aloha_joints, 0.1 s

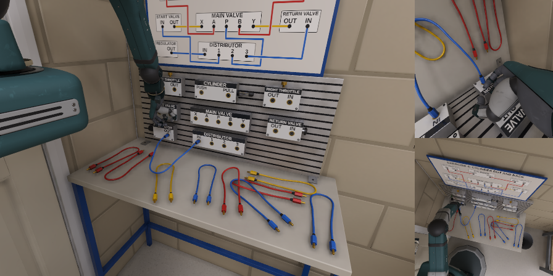R joints -18 63 87 6 -96, 656 154 146, 55 -45 -70, -9 81 -59, 12, tips 17 27 106, 18 67 108, 6 43 74. Torso joints 787. Camera -61 -391 466, 82 42 -39, 47 -88 2
[-0.310, 1.095, 1.520, 0.108, -1.681, 0.13, 0.017, 0.027, 0.106, 0.018, 0.067, 0.108, 0.006, 0.043, 0.074, 0.787]

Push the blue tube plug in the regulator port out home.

[-0.358, 1.169, 1.390, 0.147, -1.627, 0.13, 0.017, 0.028, 0.106, 0.017, 0.067, 0.108, 0.006, 0.043, 0.074, 0.787]
